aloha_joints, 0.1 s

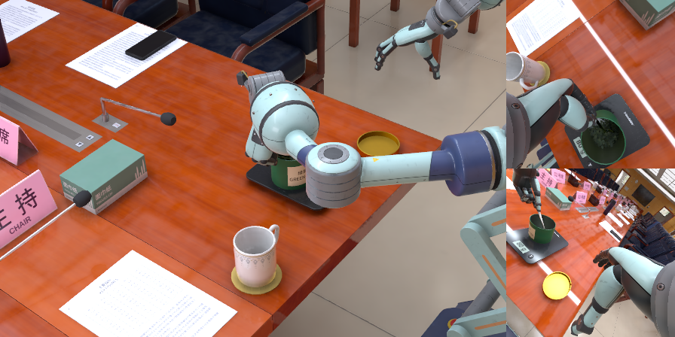R joints 100 40 -89 129 -115 81 -103, 465 -73 966, -1 0 -100, 97 26 -1, 96, tips 15 -21 117, 21 115 119, 4 116 120, -13 115 117. L joints 90 50 -90 86 90 -84 127, 603 266 881, 6 -64 -76, -3 -77 64, 0, tips 14 -41 123, 19 -52 125, 6 -43 67, -10 -41 59. Torso joints 315. Camera -331 1417 2041, 51 -59 -63, -78 -62 -5
[1.572, 0.872, -1.576, 1.504, 1.567, -1.470, 2.219, 0.00, 0.014, -0.041, 0.123, 0.019, -0.052, 0.125, 0.006, -0.043, 0.067, -0.010, -0.041, 0.059, 1.750, 0.701, -1.555, 2.252, -2.011, 1.422, -1.806, 1.00, 0.015, -0.021, 0.117, 0.021, 0.115, 0.119, 0.004, 0.116, 0.120, -0.013, 0.115, 0.117, 0.315]

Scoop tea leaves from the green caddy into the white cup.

[1.572, 0.871, -1.576, 1.504, 1.567, -1.470, 2.219, 0.00, 0.019, -0.059, 0.116, 0.020, -0.034, 0.116, 0.006, -0.043, 0.064, -0.010, -0.042, 0.056, 1.750, 0.702, -1.555, 2.252, -2.011, 1.422, -1.806, 1.00, 0.015, -0.022, 0.118, 0.021, 0.116, 0.119, 0.004, 0.116, 0.120, -0.013, 0.115, 0.117, 0.315]
